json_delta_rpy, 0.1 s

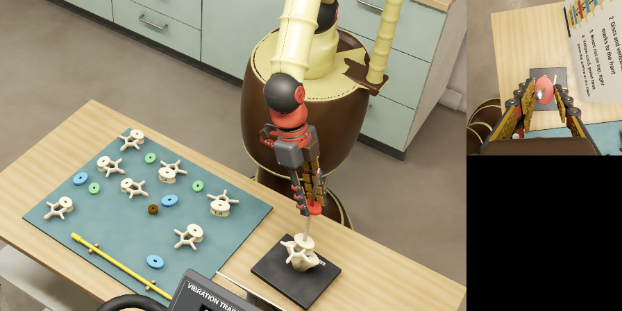R 545 299 254, 2 37 -93, 100 -8 -1, 34. Base. Camera 1500 678 1417, -60 -37 -72, -57 82 5

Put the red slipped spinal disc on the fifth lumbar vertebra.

{"arm": {"position": {"x": 0.2, "y": 0.5, "z": -22.2}, "grip": 0.22}}
